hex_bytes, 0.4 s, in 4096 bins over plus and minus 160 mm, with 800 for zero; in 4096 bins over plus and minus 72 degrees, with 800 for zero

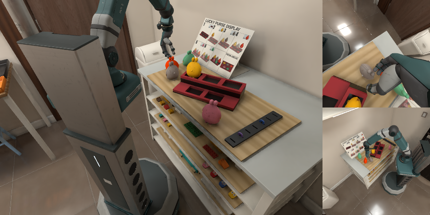R 18 465 1065, 39 80 -46, -51 60 61, 41, tips 15 19 124, 21 75 125, 4 75 125. Base. Camera 1440, -6 63 77, 100 9 0

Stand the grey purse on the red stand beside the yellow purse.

80F81F7FA7FE7F17EC926800800800800800800800800800800800800
